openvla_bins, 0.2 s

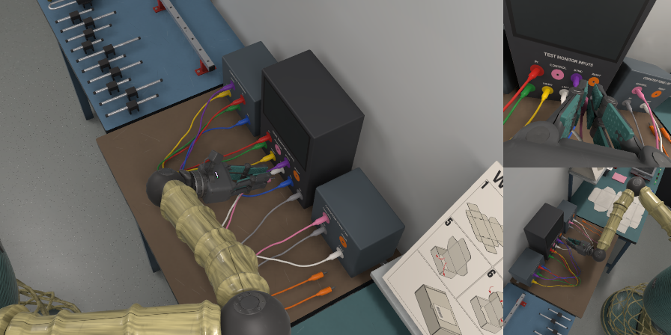R 19 22 1447, 89 -10 44, 35 78 -52, 11. Camera 1333, 0 -55 -83

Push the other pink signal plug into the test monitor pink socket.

125 103 128 128 121 117 0
